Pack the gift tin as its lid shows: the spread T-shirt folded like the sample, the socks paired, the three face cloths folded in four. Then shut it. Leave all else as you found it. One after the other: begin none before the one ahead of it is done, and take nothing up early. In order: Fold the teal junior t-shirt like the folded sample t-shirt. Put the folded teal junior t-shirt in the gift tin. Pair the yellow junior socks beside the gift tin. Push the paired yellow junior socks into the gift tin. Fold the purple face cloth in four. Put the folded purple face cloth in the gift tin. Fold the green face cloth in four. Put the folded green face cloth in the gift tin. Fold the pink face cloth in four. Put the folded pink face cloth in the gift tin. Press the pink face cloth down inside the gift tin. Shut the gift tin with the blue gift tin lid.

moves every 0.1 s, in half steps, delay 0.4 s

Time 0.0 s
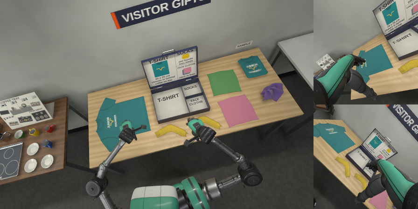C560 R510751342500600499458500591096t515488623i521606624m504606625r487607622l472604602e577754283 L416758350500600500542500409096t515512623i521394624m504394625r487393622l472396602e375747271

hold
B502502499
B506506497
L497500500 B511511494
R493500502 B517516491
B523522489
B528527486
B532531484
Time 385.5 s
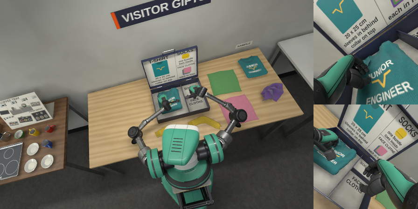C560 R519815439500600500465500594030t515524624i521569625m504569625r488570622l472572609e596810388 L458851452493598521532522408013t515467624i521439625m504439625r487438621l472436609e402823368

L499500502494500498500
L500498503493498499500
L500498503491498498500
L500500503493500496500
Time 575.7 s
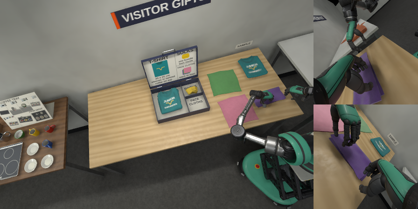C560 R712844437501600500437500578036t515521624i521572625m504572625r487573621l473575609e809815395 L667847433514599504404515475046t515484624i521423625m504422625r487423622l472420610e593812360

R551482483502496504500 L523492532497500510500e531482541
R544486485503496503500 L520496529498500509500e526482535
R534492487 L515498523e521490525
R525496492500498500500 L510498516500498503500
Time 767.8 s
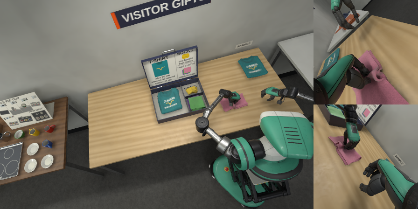C560 R660833432496600504432495574029t515525624i520569625m504569625r487569622l472571609e752796370 L606857439502600500402502480004t512470625i522451625m503451625r487452622l472451609e531804371

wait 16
L500500500
L500494500
L500488500
L500482500m503510495
L500476500
L500474500m501511495
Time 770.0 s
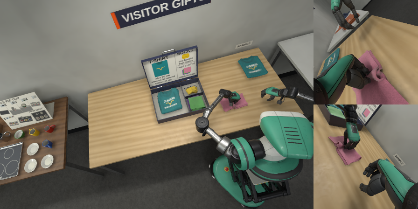C560 R660833432496600504432495574029t515525624i520569625m504569625r487569622l472571609e752796370 L606856439502600500402502480004t512469625i522451625m502451625r487452622l472451609e531803371

L501474498
L501474498
L498472499
L498474499t507462484e499482502
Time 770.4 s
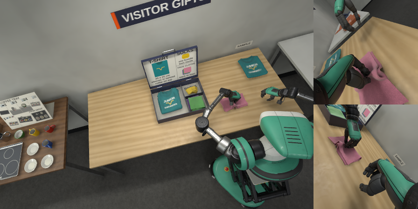C560 R660833432496600504432495574029t515525624i520569625m504569625r487569622l472571609e752796370 L606852439502600500402502480003t512469625i522451625m506450626r487452622l472451609e530802371

L500478500
L500482500
L500486500
L500490500
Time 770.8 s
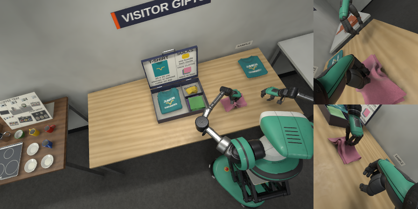C560 R660833432496600504432495574029t515525624i520569625m504569625r487569622l472571609e752796370 L606847439502600500402502480003t512469625i522451625m502451626r487452622l472451609e530799371

L500494500
hold
hold
hold
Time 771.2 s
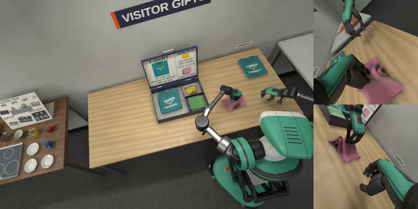C560 R660833432496600504432495574029t515525624i520569625m504569625r487569622l472571609e752796370 L606844439502600500402502480003t512469625i522451625m502451626r487452622l472451609e530798372

R498498499 L500486497
L500472497
R500496500 L498456496499498502500
R500494500501498498500 L497446495500496503500
R499494502 L496438492500496503500
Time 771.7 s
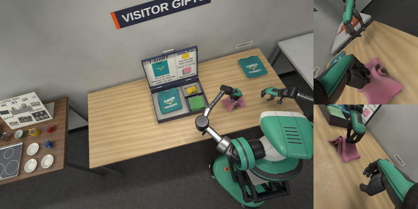C560 R660833432496600504432495574029t515525624i520569625m504569625r487569622l472571609e752796370 L606843439502600500402502480003t512469625i522451625m502451626r487452622l472451609e530797372

R497496503 L494438492500496500500e495468496
R497496503 L491444489500496500500
R496494502500498500500 L489452488499496502500
R495494503 L487464487499490502500
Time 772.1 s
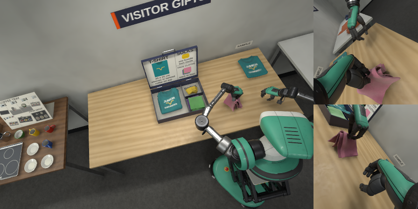C560 R660833432497600504432495573029t515525624i520569625m504569625r487569622l472571609e752796371 L606832438501600500403501478003t511469625i522451625m502451626r487452622l472451609e529793371

R493494505500498500500 L486476486500484500500
R488494505502496501500 L482482485500482500500
R483496504 L475482480500480500500
R479496506500496500500 L470484477500478500500
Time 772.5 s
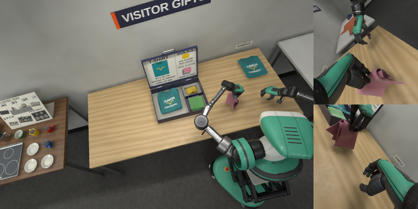C560 R659832433497600504431495572029t515525624i520569625m504569625r487569622l472571609e752797372 L604822436500600500404500473003t511470625i522451625m502451626r487452622l472451609e527788369

R476496506500496500500e484506526 L466486475500476500500
R472496505 L464488475499476502500
R469496506502498501500 L461488472497478500500
R468498507500496500500 L458490473498478499500t509461484
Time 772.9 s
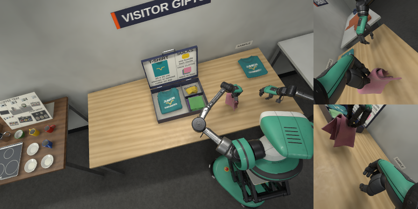C560 R656831434496600504429494571029t515525624i520569625m504569625r487569622l472571609e750798375 L599818432500600501409501459003t510470625i522452625m502451626r487452622l472451609e521786363

R467496509500496500500 L458490473500478500500
R468496507502496501500 L458490475500478500500e474490450
R468496507 L460492477500476500500
R468496504502496501500 L460494479499476502500
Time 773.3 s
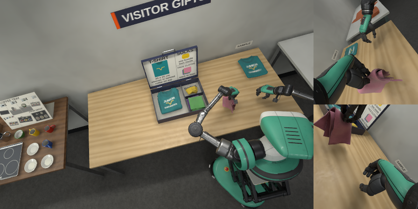C560 R650830436496600504428494569029t515525624i520569625m504569625r487569622l472571609e745801382 L590816426500600500417500444003t509470625i522452625m502450626r487452622l472451609e515785353

R468496504 L463498482499478502500
R469496506500496500500 L465498486500478500500
R468496504500496500500 L468498489500478500500
R469496503502494501500 L468498489500478500500
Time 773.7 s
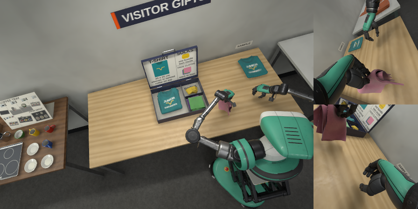C560 R643829437495600505426493567029t515525624i520569625m504569625r487569622l472571609e740803388 L582814421500600500428500431003t508469625i522452625m502450626r487452622l472451609e510784343

R471496504502494501500 L469500490500476500500
R471496504500494500500 L469500490499476502500
R469496503499496502500 L472500490499478502500
R467496502500496503500 L471498491500478500500
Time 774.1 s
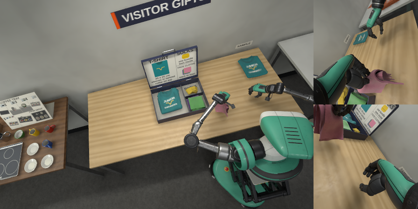C560 R636829438495600505424493564029t515525624i520569625m504569625r487569622l472571609e735805393 L574814419500600500440500420003t507469625i522453625m502450626r487452622l472451609e508784336

R467496502502494501500 L471498491500476500500
R467496502 L472498490500476500500
R466498503500494500500 L471500491500478500500
R466498503500494500500e473498519 L471500491500478500500
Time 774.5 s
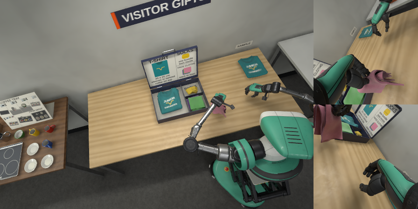C560 R629828439494600504421492561029t515525624i520569625m504569625r487569622l472571609e730806397 L568814417500600500454500411003t507469625i522453624m502450627r487452622l472451609e506785330

R465496502502494501500e475496518 L471500491500478500500
R462494502502496501500 L471498491500476500500
R460496501502496501500 L470498493499476502500
R460496501502494501500 L467498493499478502500
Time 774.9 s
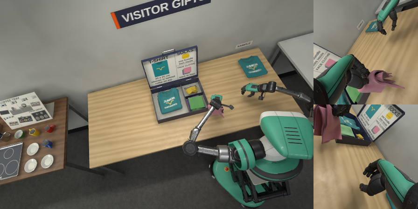C560 R622828439494600504419492558029t515525624i520569625m504569625r487569622l472571609e724807401 L562814415500600500470500405002t506469625i522454624m502450627r487452622l472451609e505786325

R457496501500494500500 L465500492500478500500
R455496501500494500500 L464500493500478500500
R452498502500494500500 L462502492497478500500
R448496500502492501500 L460504495494480501500
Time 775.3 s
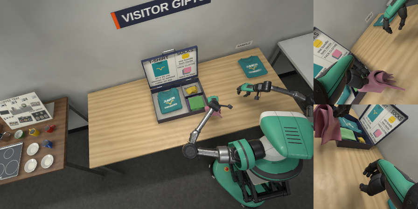C560 R614827440493600505417491555029t515525624i520569625m504569625r487569622l472571609e717807405 L555814413500600500487500401002t505469625i521454624m502450627r487452622l472451609e505787322

R445496501500490503500 L457508498494480501500
R442496498499490502500 L455510501494480501500
R440496497500492500500 L455512501494480501500
R444496498502494501500 L460512501496484499500
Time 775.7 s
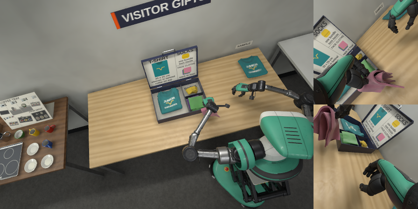C560 R604826440493600505414492551029t515525624i520569625m504569625r487569622l472571609e707807409 L547815412500600498502498400002t504469624i521455624m502450627r487452622l472451609e504787318

R453496500502494501500 L467510502497486500500
R466498500e469490506 L476506501497490500500
R476498498500498500500 L483502502499492502500
R488498498 L490500499
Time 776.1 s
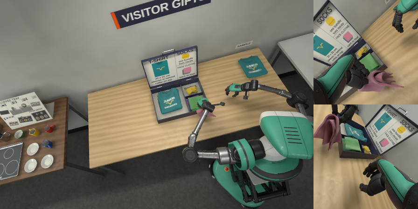C560 R591826440492600504411492545029t515525624i520569625m504569625r487569622l472571609e696807412 L538817412501600494516494401002t504469624i521455624m502450627r487452622l472451609e504788316

R496498499 L497500500500498500500
hold
hold
hold
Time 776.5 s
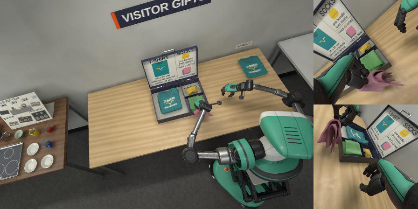C560 R586825439493600504410492543029t515525624i520569625m504569625r487569622l472571609e691805412 L534818412501600493522493403001t504469624i521456624m502450627r487452622l472451609e504789316

hold
hold
hold
hold
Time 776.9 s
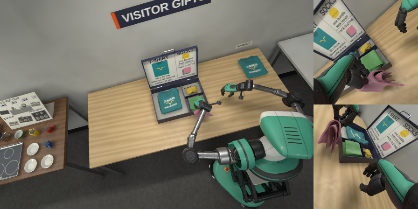C560 R585825440492600504410492543029t515525624i520569625m504569625r487569622l472571609e691805412 L534818412501600493522493403001t504469624i521456624m502450627r487452622l472451609e504789316

L500502500499500502500
L500506500496500502500
L499512502495502503500
L497516503493502505500
L496518505491502505500
L496516507489502507500e501494524
L498516512489502507500e501488527
L497514513491502508500e504492529
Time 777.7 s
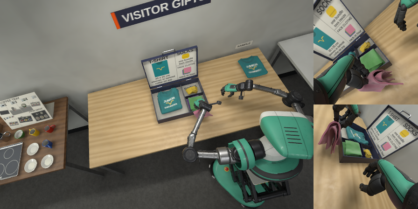C560 R585825440492600504410492543029t515525624i520569625m504569625r487569622l472571609e691805412 L533821412499599490521490403001t504469624i521456624m502450627r487452622l472451609e504789318

L497512516491502505500
L496510517490502502500
L494510523490500502500
L494508529489500504500
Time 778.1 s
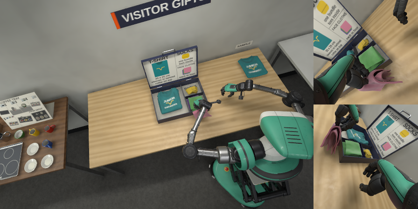C560 R585825440492600504410492543029t515525624i520569625m504569625r487569622l472571609e691805412 L532824414494598482520484403001t504469624i521456623m502450626r487452622l472451609e505787323

L493508533489502504500
L493508536490502502500
L493506536490500502500
L493506533490500502500
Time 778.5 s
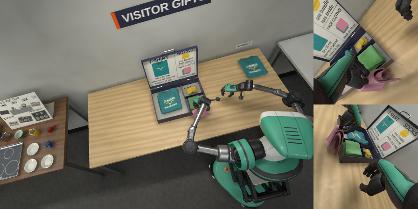C560 R585825439492600504410492543029t515525624i520569625m504569625r487569622l472571609e691805412 L531826419492596475520477405001t504469624i521456623m502450626r487452622l472451609e506786331

L493508533490500502500
L494508532490500499500
L494508532490500499500e518492538
L493508530490500499500e519492539
